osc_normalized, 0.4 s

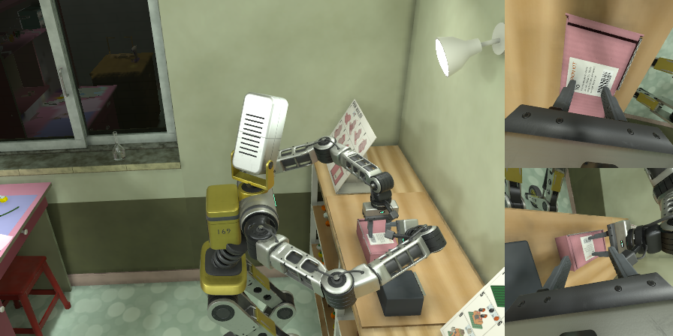R 460 -214 173, -21 79 -58, -2 59 81, 70. L 468 -77 85, 5 0 -100, -100 4 -5, 48. Base. Camera -17 -1353 1121, 4 86 -50, 100 -7 -4

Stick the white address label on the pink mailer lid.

[0.000, 0.000, 0.000, 0.000, 0.000, 0.000, -0.27, -0.007, -0.078, 0.088, -0.002, -0.003, 0.001, 0.59, 0.000, 0.000, 0.000]
